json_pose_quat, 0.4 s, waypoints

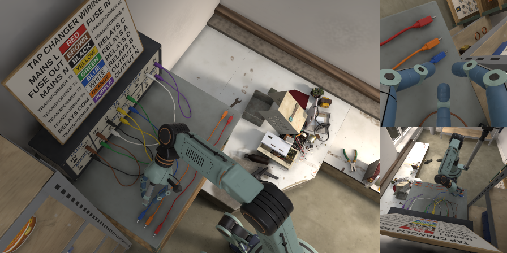R 467 81 79, -9 69 -72, 81 47 35, 26, tips 0 -21 146, 18 10 147, -18 10 147. Base. Camera 298 244 1246, 16 -36 -92, -84 -54 7
{"arm": {"position": [0.467, 0.081, 0.079], "rotation": [0.207, -0.412, -0.831, -0.311], "gripper": 0.026, "thumb": [0.000, -0.021, 0.146], "index": [0.018, 0.010, 0.147], "middle": [-0.018, 0.010, 0.147]}, "base": [0.000, 0.000, 0.000]}

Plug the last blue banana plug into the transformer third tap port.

{"arm": {"position": [0.468, 0.126, 0.029], "rotation": [0.203, -0.424, -0.825, -0.313], "thumb": [0.000, -0.021, 0.147], "middle": [-0.018, 0.011, 0.147]}}
